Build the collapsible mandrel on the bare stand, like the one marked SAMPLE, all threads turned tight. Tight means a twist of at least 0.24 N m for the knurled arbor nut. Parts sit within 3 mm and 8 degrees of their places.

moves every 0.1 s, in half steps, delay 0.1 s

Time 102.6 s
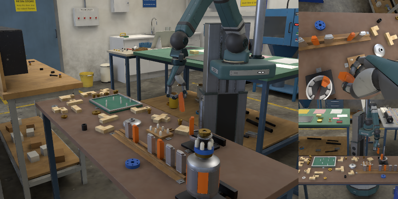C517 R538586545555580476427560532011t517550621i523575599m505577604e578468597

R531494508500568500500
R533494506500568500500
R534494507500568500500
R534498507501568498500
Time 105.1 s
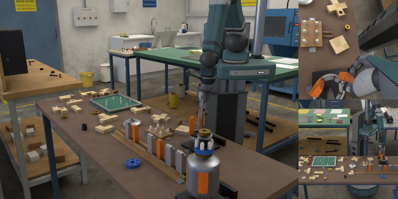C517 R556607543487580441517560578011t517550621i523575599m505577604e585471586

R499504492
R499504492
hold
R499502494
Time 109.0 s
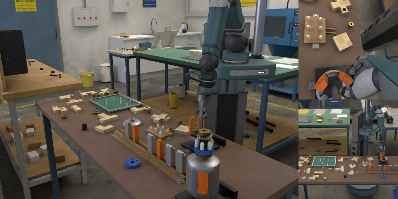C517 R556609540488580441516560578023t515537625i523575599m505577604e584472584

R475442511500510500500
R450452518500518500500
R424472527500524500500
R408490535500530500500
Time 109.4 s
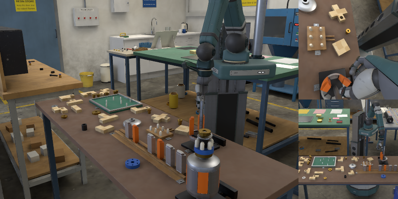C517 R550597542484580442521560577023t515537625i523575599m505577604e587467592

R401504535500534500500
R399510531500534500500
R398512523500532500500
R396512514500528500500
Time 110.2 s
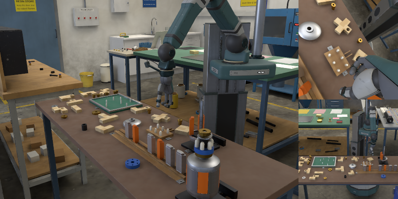C517 R506600551462580454551560562023t515537625i523575599m505577604e565478593

R402524462500514500500
R411532463499512502500
R435540471499506502500
R460542481499504502500
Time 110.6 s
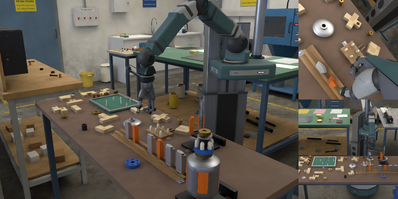C517 R485605544457580458558560556023t515537625i523575599m505577604e553494588

R480538490
R492528497
R500518500
R500512500
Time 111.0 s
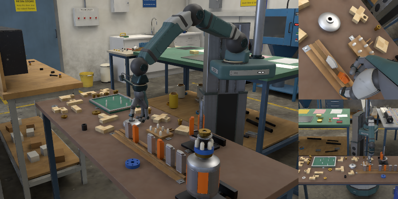C517 R479613541456580459559560555023t515537625i523575599m505577604e549503586

hold
R500502500
hold
hold
R503514500
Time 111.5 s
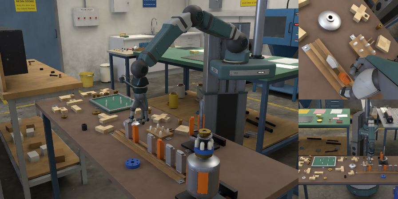C517 R479614541456580459558560555023t515537625i523575599m505577604e548504585

R503530500500498500500
R500534500
R498530499
R500522500
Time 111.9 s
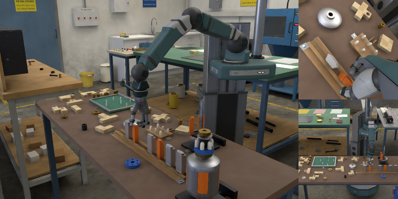C517 R480619541456580458558560555023t515537625i523575599m505577604e547507585

R500516500
R498508499
R497506498
hold
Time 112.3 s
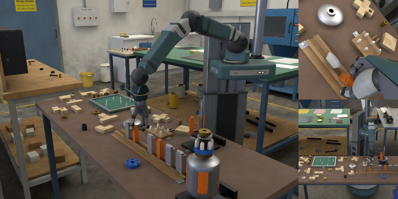C517 R479623541456580458558560555023t515537625i523575599m505577604e547510584

hold
hold
Rt502513495
hold
Rt502511496
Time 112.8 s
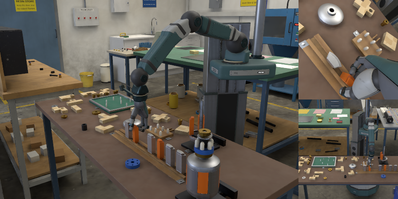C517 R479623541456580458558560555021t515540624i523575599m505577604e546511584

Rt501505498
Rt502507498
Rt502510496i500499500m500499500
Rt503513495
Rt503514493
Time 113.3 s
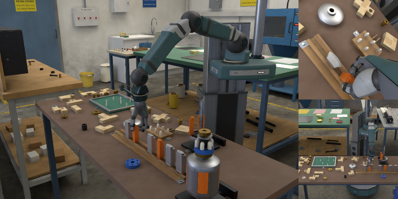C517 R479623541456580458558560555012t517549621i524576599m505578604e546511584

Rt502513493
Rt501511494
hold
hold
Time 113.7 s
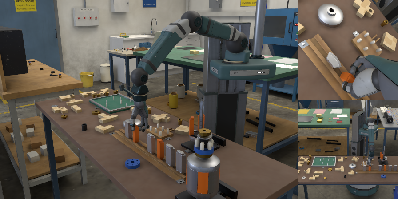C517 R479623541456580458558560555012t517550620i524576599m505578604e546511584

R500488500
R500472500
R501452498500498500500
R510440497500492500500
R527442490500474500500
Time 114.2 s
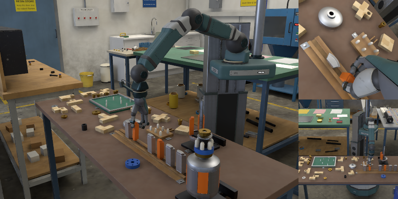C517 R479618541457580458558560555012t517551620i524577599m504578604e548507585

R542450486500456500500
R549460483500442500500
R546470484500434500500
R540478485500430500500
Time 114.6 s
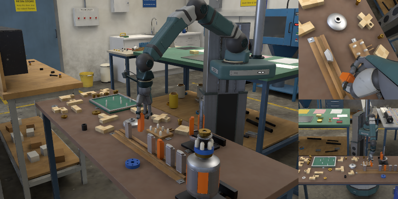C517 R488607538470580447539560569012t517551620i524577599m504578604e553496586

R538482485501430498500
R537486487501430498500
R537486487500430500500
R537486487500430500500
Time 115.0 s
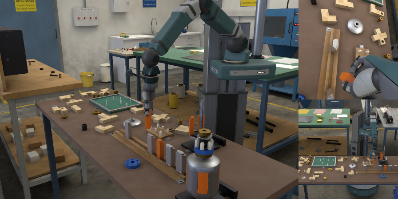C517 R497603534500580440500560580012t517551620i524577599m504578604e557491586

R537486487500430500500
R537488487500430500500
R535488486500430500500
R535488486500430500500
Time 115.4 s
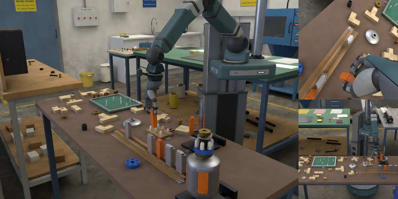C517 R505600532527580446465560572012t517551620i524577599m504578604e560488586

R537490487500430500500
R537490487500430500500
R535490486500430500500
R535490486500430500500
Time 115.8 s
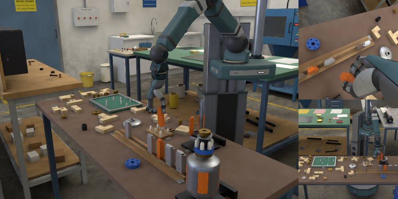C517 R515598529552580470431560540012t517551620i524577599m504578604e563486585

R535490486500430500500
R535492486500430500500
R535492486500430500500
R537492487500430500500
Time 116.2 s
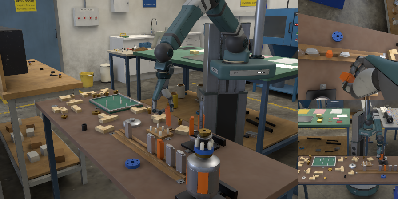C517 R522596527560580500420560500012t517551620i524577599m504578604e566486582

R537492487500430500500
R537492487500430500500
R535494486500430500500
R535494486500430500500
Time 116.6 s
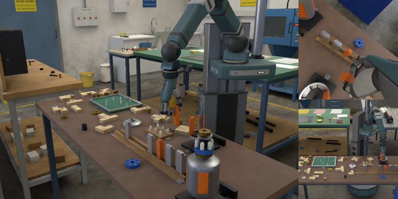C517 R530594526552580530431560460012t517551620i524577599m504578604e569485580

R538494485500430500500
R540496485500430500500
R543498484500430500500
R550500482500432500500
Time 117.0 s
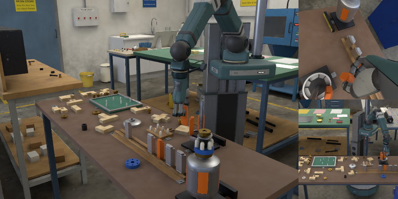C517 R537593523530580552460560431012t517551620i524577599m504578604e574484577

R557504479500436500500
R554516480500450500500
R545530485501468498500
R525546496501484498500
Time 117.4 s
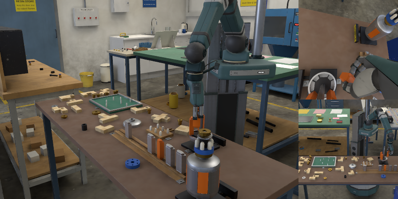C517 R547595519504580560495560420012t517551620i524577599m504578604e580484573

R509554504
R502544511
R503528517
R503512517497502500500
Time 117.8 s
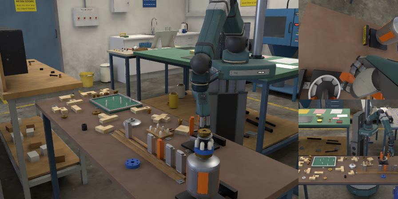C517 R550605520500580561501561420012t517551620i524577599m504578604e580488570

R502504511
R501502506500502500500
hold
hold
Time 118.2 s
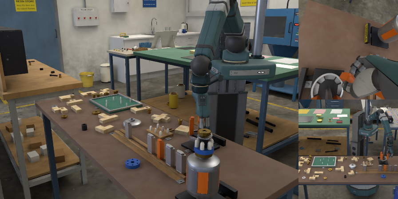C517 R551606522500580560500560420012t517551620i524577599m504578604e579487570

R500498500
hold
hold
R500502507500502500500
R501502516
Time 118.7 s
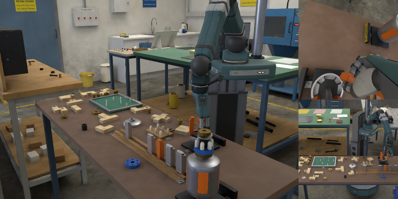C517 R551606522500580560499560420012t517551620i524577599m504578604e579487570

R501502516500502500500
R502504511
R501504508
R501504508
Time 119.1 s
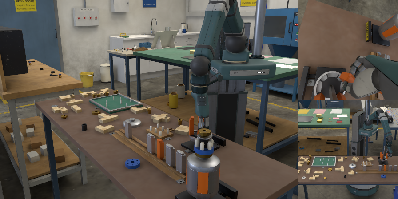C517 R551607525501580560498560420012t517551620i524577599m504578604e579486571

R501504508500502500500
R501502506
R500502503
R500504500
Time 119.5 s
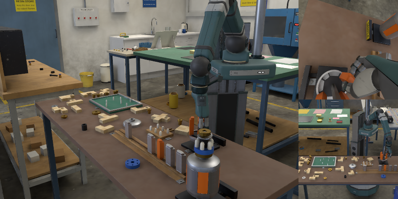C517 R552608527502580560498560420012t517551620i524577599m504578604e579486572

R500504500
R500502500
R500502500
R500502500
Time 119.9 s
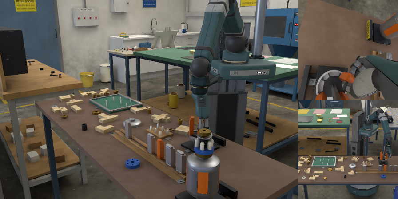C517 R552609527502580560498560420012t517551620i524577599m504578604e579486571

R498504499
hold
R500502500
hold
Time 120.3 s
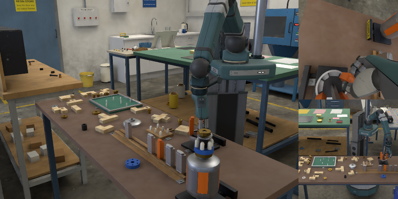C517 R551610526502580560498560420012t517551620i524577599m504578604e579487571

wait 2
R500502500
R500506503
R500508503
hold
R500502500
